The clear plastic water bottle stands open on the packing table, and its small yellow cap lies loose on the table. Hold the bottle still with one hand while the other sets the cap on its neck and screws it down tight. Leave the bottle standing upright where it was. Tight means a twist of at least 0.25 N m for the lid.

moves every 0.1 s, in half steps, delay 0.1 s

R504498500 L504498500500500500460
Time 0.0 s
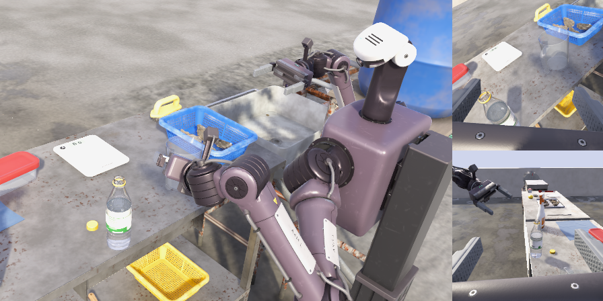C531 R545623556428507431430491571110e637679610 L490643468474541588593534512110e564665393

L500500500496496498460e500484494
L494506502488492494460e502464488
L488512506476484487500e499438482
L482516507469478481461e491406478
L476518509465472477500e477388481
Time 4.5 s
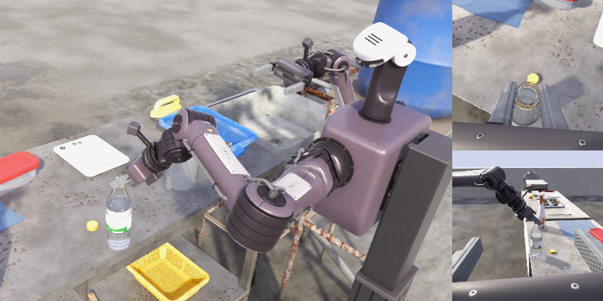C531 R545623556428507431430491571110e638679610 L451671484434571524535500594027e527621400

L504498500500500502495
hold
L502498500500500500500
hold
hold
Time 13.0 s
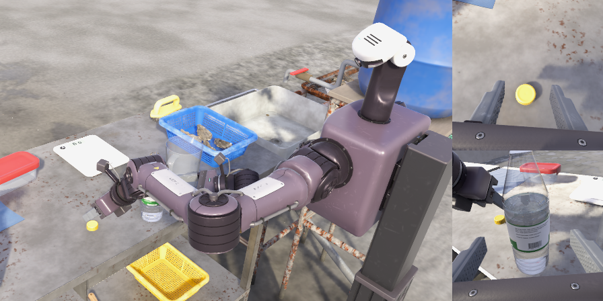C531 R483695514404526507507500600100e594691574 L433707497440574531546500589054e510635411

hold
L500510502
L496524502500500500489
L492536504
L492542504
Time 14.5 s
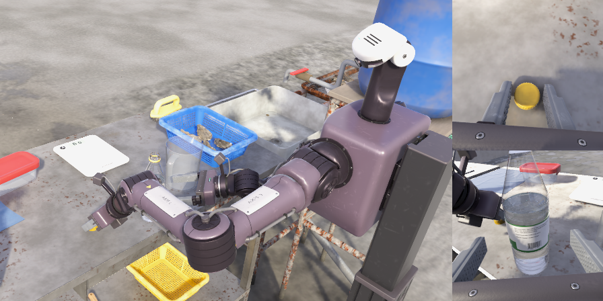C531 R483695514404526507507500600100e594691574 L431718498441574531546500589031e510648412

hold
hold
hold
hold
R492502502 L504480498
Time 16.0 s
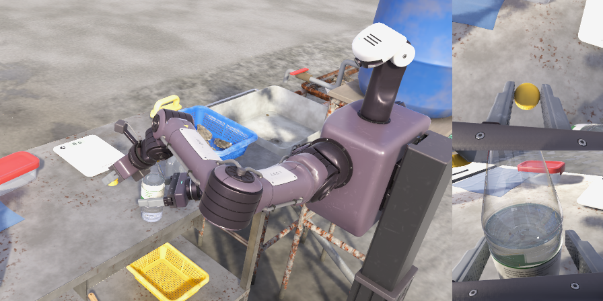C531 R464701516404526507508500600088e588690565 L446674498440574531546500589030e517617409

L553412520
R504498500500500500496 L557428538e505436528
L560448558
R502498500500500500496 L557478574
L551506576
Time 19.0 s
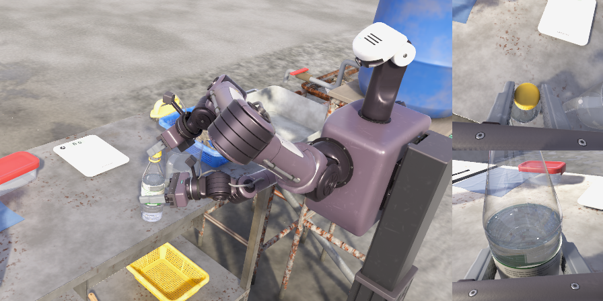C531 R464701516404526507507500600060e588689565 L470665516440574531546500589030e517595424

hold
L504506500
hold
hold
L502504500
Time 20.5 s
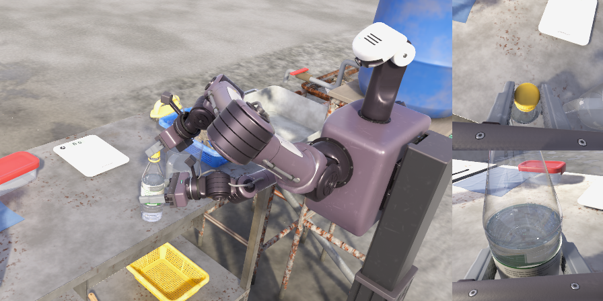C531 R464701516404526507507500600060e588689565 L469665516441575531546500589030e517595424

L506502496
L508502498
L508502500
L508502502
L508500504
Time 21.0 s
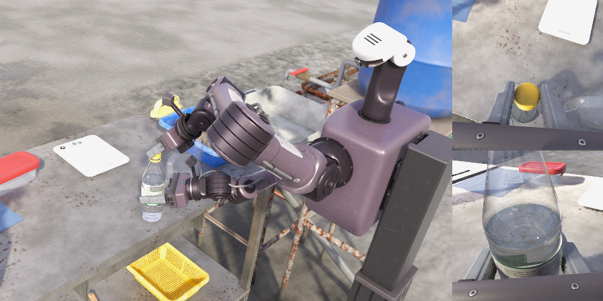C531 R464701516404526507507499600060e588689565 L470666516440574531546500589031e517595423

L506498506
L504498506
L502498506
L500500504
L500500504
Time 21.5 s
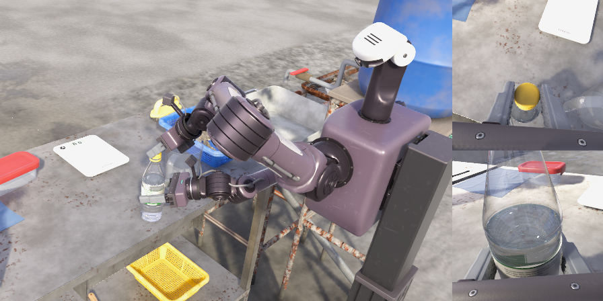C531 R464701516404526507507501600060e588690565 L469666516440575530546501589030e517594425

L498500502
L498498500
hold
L504498500
L508500500
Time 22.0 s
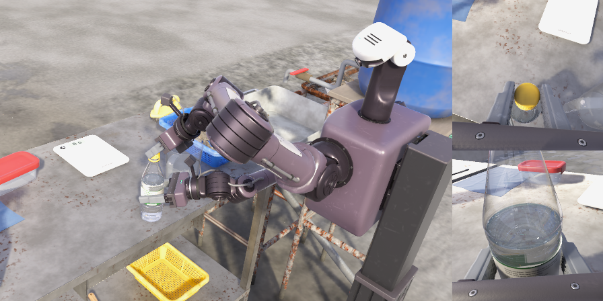C531 R463701516404527507507500600060e588689565 L469667516441575530546500589030e517595424

L506500500
hold
hold
L504500500500500500514
hold
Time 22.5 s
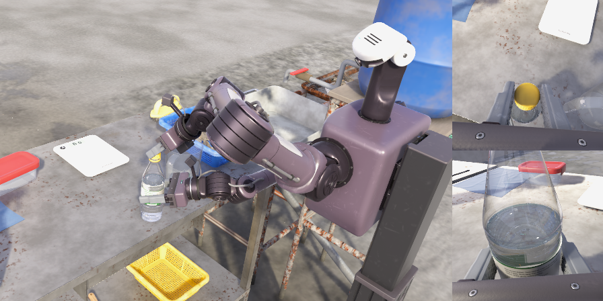C531 R463701516404526507507500600060e588689565 L469666516440574530546500589030e517595424

hold
hold
hold
hold
L504498500498500496500
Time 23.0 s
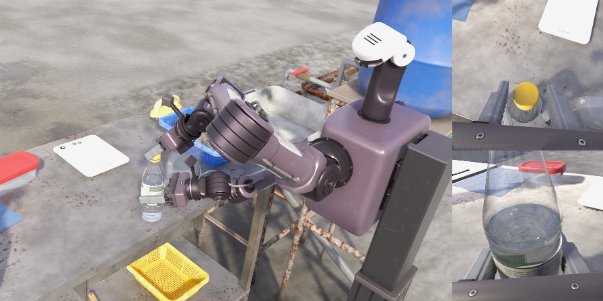C531 R463701516404526507507500600060e588689565 L469667516440574530546500589044e517595424

L504498500494500488500
L504498500489500480500
R504498500500500500505 L506500500485500471500
L506504498483500467500
L506504498483500467500
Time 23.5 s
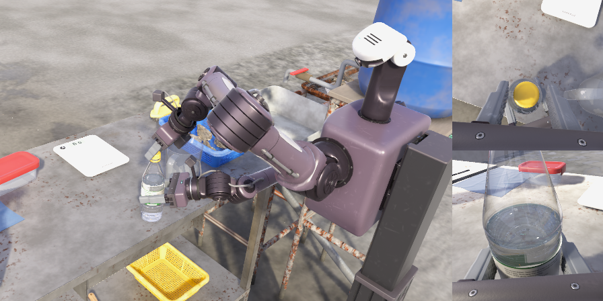C531 R464701516404526507507500600060e588689565 L470667516455586523546500589044e516591428

L506502498485500467500
L508500498485500467500
L506500498483500467500e482492555
L506500498483500467500e474502559
L506502498485500471500
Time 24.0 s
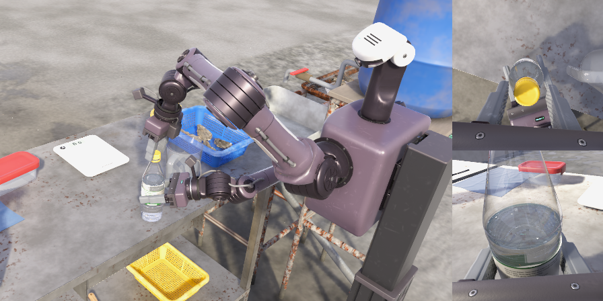C531 R464701516404526507507500600060e588690565 L470668515484598508546500589044e514587441

L506500498487500475500
R504496500 L506498498493478484500
L506498498498436494500
L504498498500408500500
L504498498500398500500
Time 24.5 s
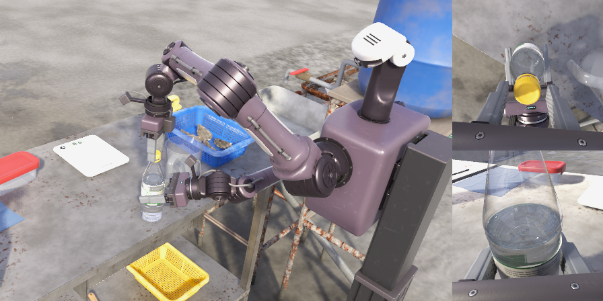C531 R464701516404526507507500600060e588690565 L471669515500600500516500599044e511587451

L504498500500398500500
L502498502498398500500e492506508
L504498500498398500500e502494510
L504498500500398500500
L504498500500398502500e498502504
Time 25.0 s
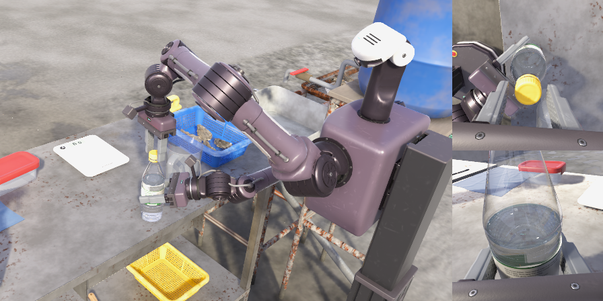C531 R464701516404526507507500600060e588689565 L471669515500600500421500562044e509589450

L504500498500398500500e502498508
L504498500500398500500
L504498500500398500500e496500508
L504498500498398500500
L504498500498398500500e498502506
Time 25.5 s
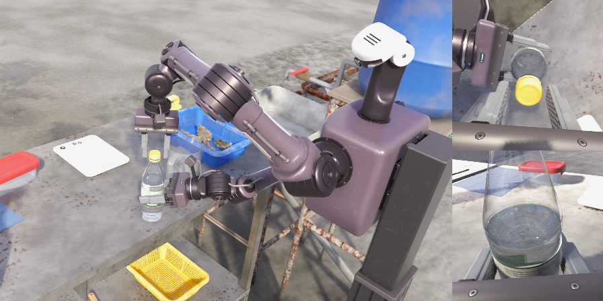C531 R464701516404526507507500600060e588689565 L471669515500600500405500470044e509589450

L504498500500398500500e500500504
L504496500500398502500
L504498500500398502500
L504500500500396500500e498502504
L504498500500420500500
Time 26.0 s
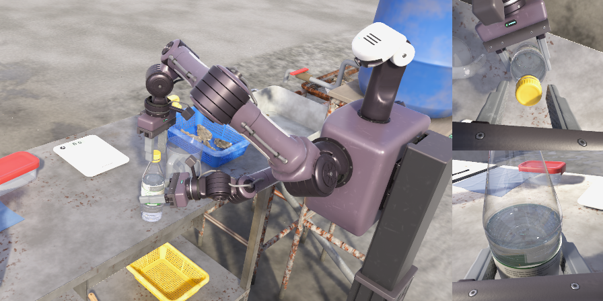C531 R464701516404526507507500600060e588689565 L471669515500600500461500408044e508590450

L504496500500462500500
hold
hold
L504500500500500500481
hold
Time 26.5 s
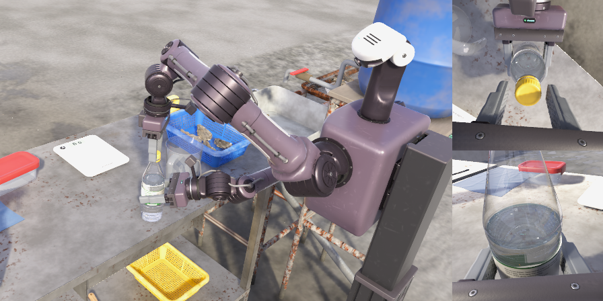C531 R464701516404526507507500600060e588689565 L471669515500600500487500401044e508590450

L504498500
hold
hold
hold
hold
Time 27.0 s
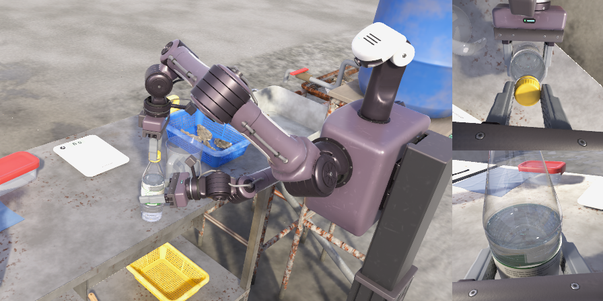C531 R464701516404526507507500600060e588689565 L471669515500600500488500401031e508590450

hold
L504498500500514500500
L504500500500536500500
L504500500500560500500
L504500500500580500500
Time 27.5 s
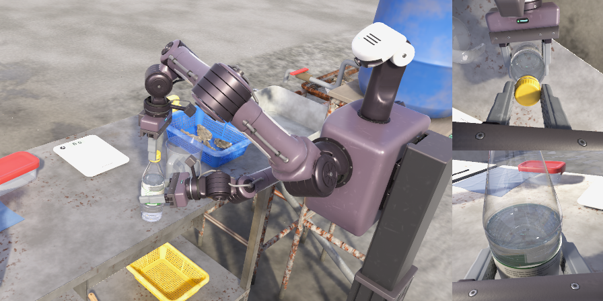C531 R464701516404526507507500600060e588689565 L471669515500600500469500405030e509589450

L504502500502594500500
L504502500502604500500
L504502500500608500500
L504502502500608500500e502498508
L506502502502608498500e494506502
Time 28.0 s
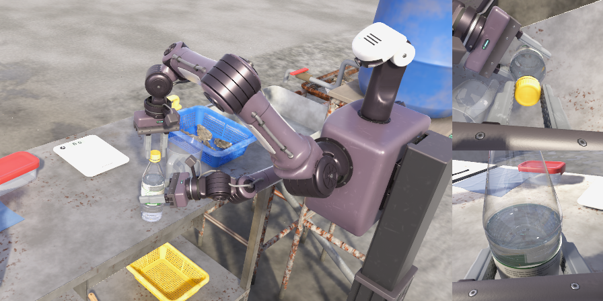C531 R464701516404526507507500600060e588689565 L471669515500600499405499468030e512585452

L504502500502608498500e494504502
L506502500500608498500e492508502
L506502500500608498500
L506502500500608498500e494504504
L506502500500610498500
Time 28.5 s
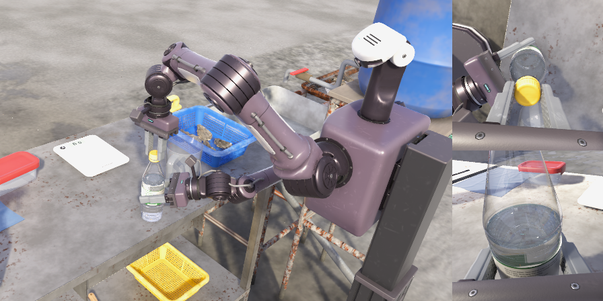C531 R464701516404526507507500600060e588690565 L471669515499600500423500564030e512585452

L506502500500608498500e494506504
L506502500500608498500e494506504
L506502500500608498500e494506506
L506502500500610500500e498502506
L506502498500608500500e494504504
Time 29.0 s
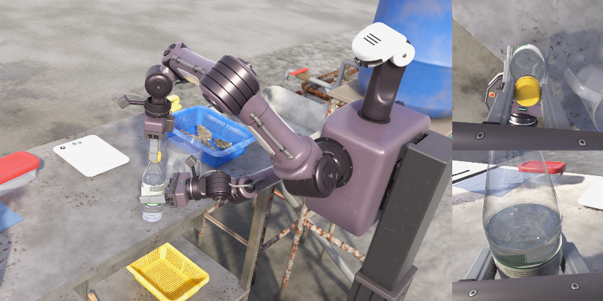C531 R464701516404526507507500600060e588690565 L471669515500600500515500599030e512585451

L504502498500608498500e496502506
L504502500500608498500e494504506
L504502500500608500500e498502506
L506502500500606500500e494506504
L506502498500602500500
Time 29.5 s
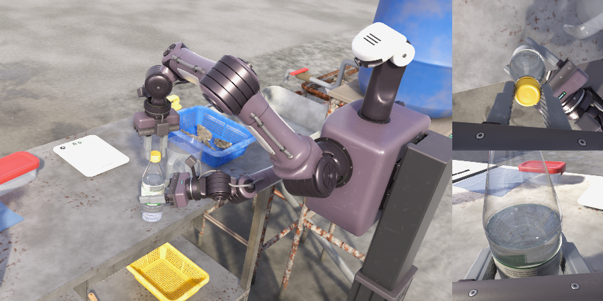C531 R464701516404526507507500600060e588690565 L471669515500600500592500539030e512585452

L504502498500594500500e500498506
L504500500500584500500e492508504
L504500500500572500500
L504500500500562500500
L506500500500552498500e498500506
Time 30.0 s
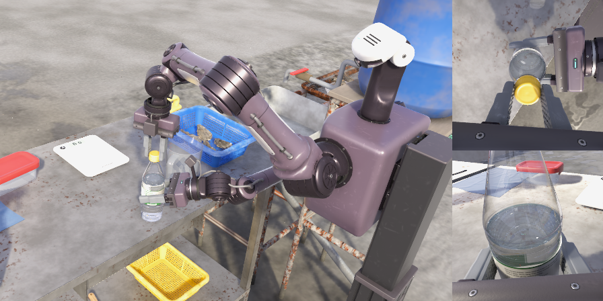C531 R464701516404526508509500600060e588690565 L471670515500600500593500464031e512585451

L506500500500544498500e488510502
L504500500500530500500
hold
L506500500500508500500
hold
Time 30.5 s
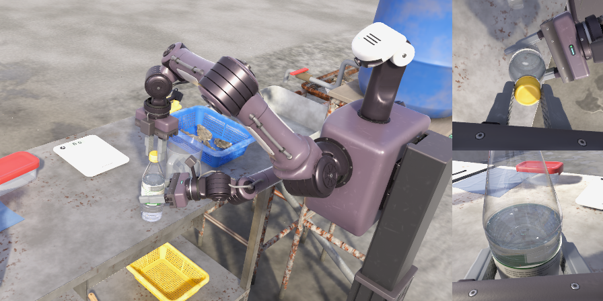C531 R464701516404526509509500600060e588689565 L471670515500600500581500442031e511586451

L504500500500504500500
L504500500500502500512
hold
hold
L504500500500504500500
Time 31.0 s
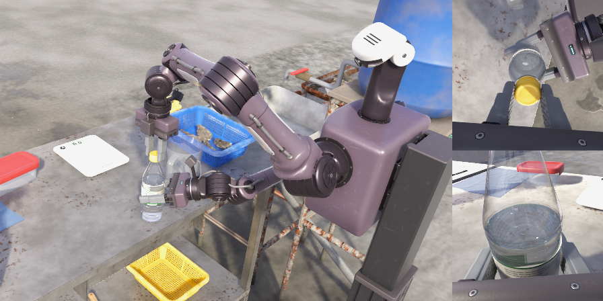C531 R464701516404526508508500600060e588689565 L471670515500600500581500441031e511586451

hold
hold
hold
hold
hold
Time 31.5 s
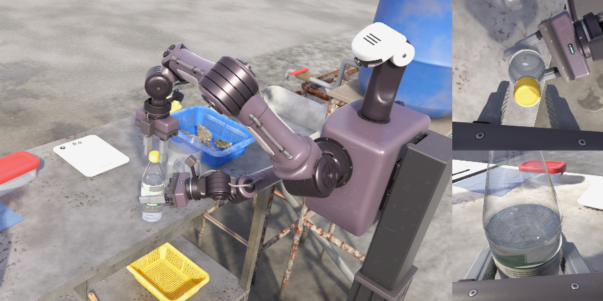C531 R464701516404526507507500600060e588689565 L471670515500600500580500440043e511586451

hold
L504496502
hold
L506498500
hold
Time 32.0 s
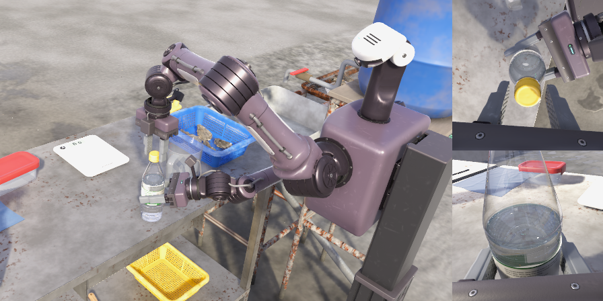C531 R464701516404526507507500600060e588689565 L471670515500600500580500440043e512586451

hold
L502498500500460500511
L502498500500418500500e482520499
L504498500500404500500
L504498500500404500500
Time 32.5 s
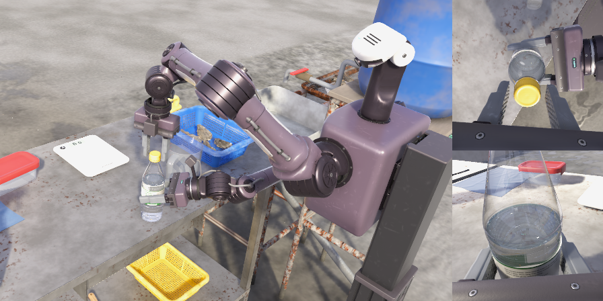C531 R464701516404526507507500600060e588690565 L471670515500600500597500475043e510587451

L504498500500404502500
L504498500500404500500e496502506
L504498500500404500500
L504498500498404500500e502496508
L504498500498404500500
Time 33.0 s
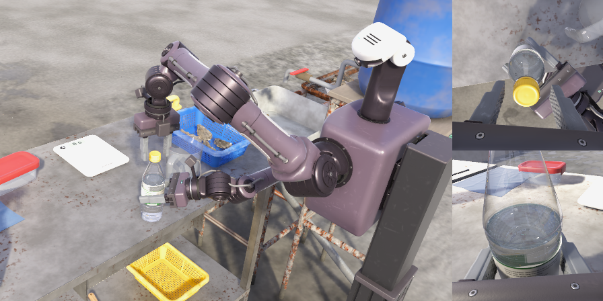C531 R464701516404526507507500600060e588689565 L471670515500600500579500561054e508590450

L504496500500410502500e500500502
L502498500506446512500e507496484
L502498498509482522500
L502498498513498533500
L500498500516500543500
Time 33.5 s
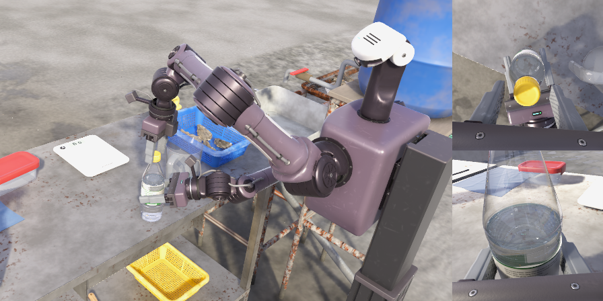C531 R464701516404526507507500600060e588689565 L471670515489599504538500592054e510589446

L500496502518500545500
L500494502518500545500
L500494504518500545500
L500492502518500545500
L500492502515500539500
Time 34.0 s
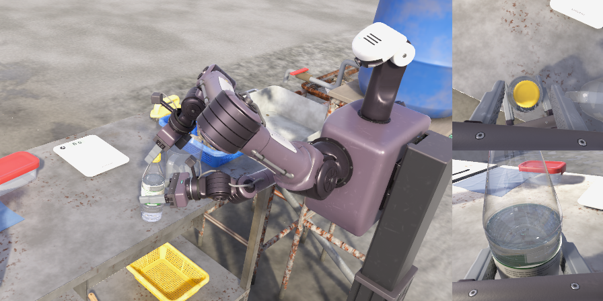C531 R464701516404526507507500600060e588689565 L470669516449584521538500593054e512594431

R504496500500500502540 L502494502511500528471
L504496500505500516500
hold
hold
hold
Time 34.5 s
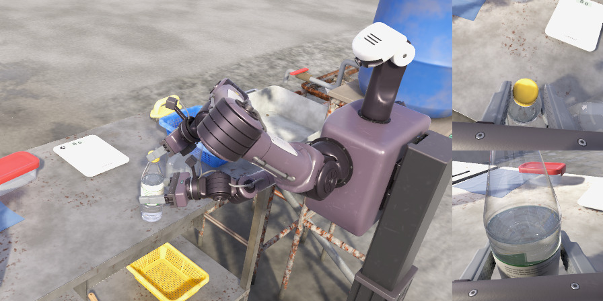C531 R464700516404526507507500600074e588689565 L470668516435572526538500593032e513596428

hold
hold
hold
hold
hold
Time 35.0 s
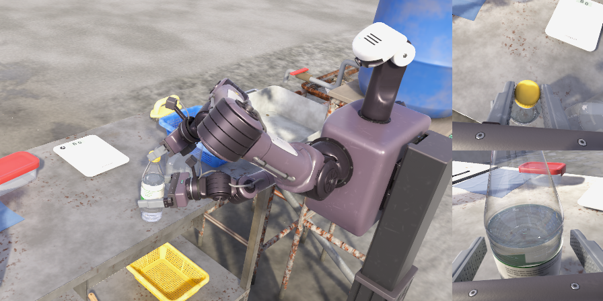C531 R464700516404526507507500600100e588689565 L470668516435572526538500593030e513596428

R518494501 L502490500
R536490499 L502484500
R560484496e521514521 L500478498
R578476495 L498480490
R586468495 L493484478
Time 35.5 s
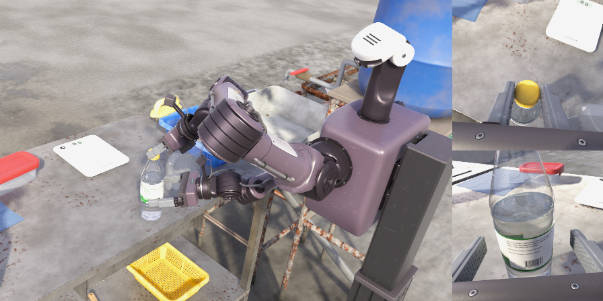C531 R475697515404526507507500600100e593692571 L469665515436572526538500593030e514597426

R586460493 L485490467
R580456493e492470542 L478494455
R572456495e474448545 L472496447e510560446
R550468498e475452533 L474496453e510556454
R528482499e483468517 L481496461e503562466
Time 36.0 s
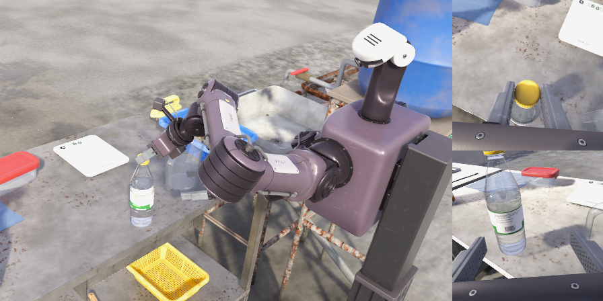C531 R494688513404526506507500600100e592685580 L462665504436572526538500593030e515608415

R518488501e490480508 L485496465e499570472
R518488501 L483496465e505554476
R514492501 L481496461e527514473
L480494457e547478470
L478492455
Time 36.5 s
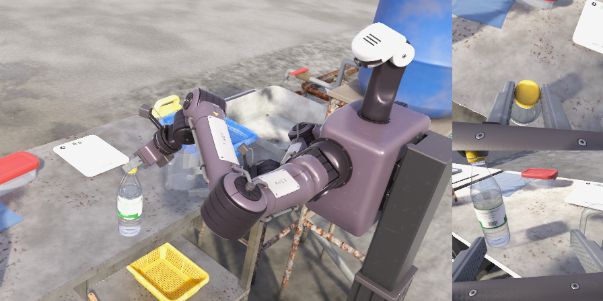C531 R497685513404526507507500600100e589679584 L456665494436572526538500593030e518622407

L482496457
L485502467e529494483
L491506480
L496508490
R504498500 L502506496
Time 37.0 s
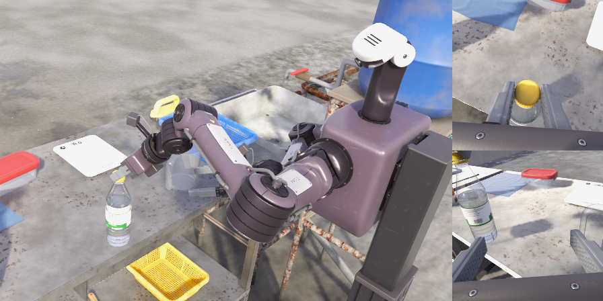C531 R497685513404526507507500600100e589679584 L451667486436572526538500593030e528617401

L504504500500500500529
hold
hold
hold
hold
